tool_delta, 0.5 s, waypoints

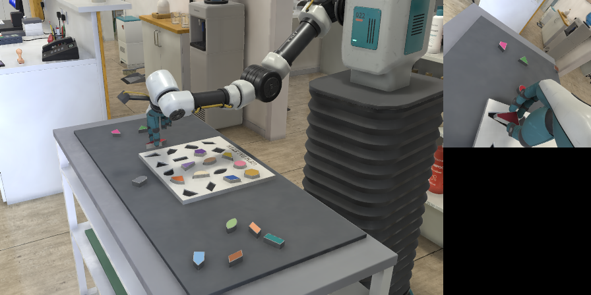R -197 551 1283, 0 100 0, -25 0 97, 14, tips 15 32 124, 24 62 125, 6 60 124, -10 43 56, -22 42 51. Base. Camera 1426, 0 41 91, 100 0 0

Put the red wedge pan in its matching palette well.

R498509515500500511486t501507498i499495498m499498499r500500500l500500500 B500500500
